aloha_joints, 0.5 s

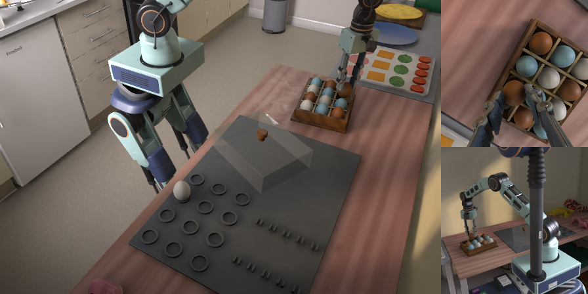R joints -23 48 -5 69 4 63 58, 614 218 101, 2 0 -100, -64 -77 -1, 38. Torso joints 374. Base. Camera 729 -857 720, -36 65 -67, 88 48 0
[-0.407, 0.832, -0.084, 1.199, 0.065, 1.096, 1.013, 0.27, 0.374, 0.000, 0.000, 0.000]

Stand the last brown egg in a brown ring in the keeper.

[-0.408, 0.873, -0.083, 1.224, 0.068, 1.027, 1.011, 0.26, 0.374, 0.000, 0.000, 0.000]
